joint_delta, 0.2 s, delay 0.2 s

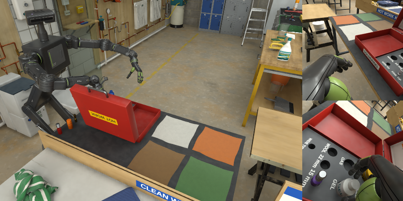R joints 84 33 -101 90 48 -68 86, 585 -152 85, -2 2 -100, 96 -27 -3, 47, tips 15 16 124, 24 78 125, 6 78 126, -10 40 66, -21 39 59. L joints 76 39 -81 55 122 -50 -5, 642 189 149, -19 -58 -79, -96 29 2, 96, tips 15 12 123, 21 -106 124, 4 -106 125, -13 -107 122, -28 -104 102. Torso joints 430. Base. Camera 1242 -1271 996, -24 79 -56, 95 30 1

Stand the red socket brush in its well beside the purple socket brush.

R523508517514524476483500t500500500i500501500m500500500r500500500l500500500 B500500500
